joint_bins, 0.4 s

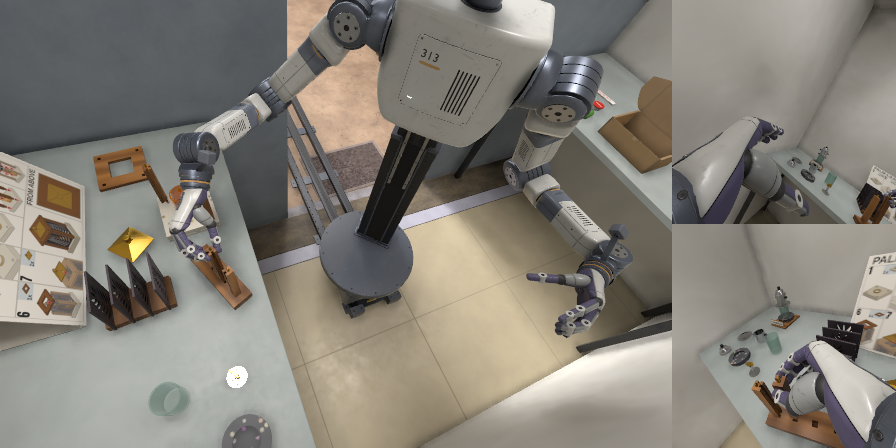R joints 1 36 9 104 61 -54 36, 560 -320 182, 28 71 -64, 93 -37 -1, 13, tips 15 34 124, 22 61 126, 4 62 125, -13 55 122, -28 57 110. L joints -23 14 44 113 116 -62 -13, 384 360 256, 43 -88 -19, -85 -34 -40, 96, tips 15 12 123, 21 -106 124, 4 -106 125, -13 -107 122, -28 -104 102. Torso joints 788. Base. Camera 783 -21 855, -52 -10 -85, -38 92 12

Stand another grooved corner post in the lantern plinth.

118 148 159 132 148 117 132 0 128 128 128 128 128 128 128 128 128 128 128 128 128 128 128 128 128 128 128 128 128 128 255 128 128 128 128 128 128 128 128 128 128 128 128 128 128 128 128 128 128 128
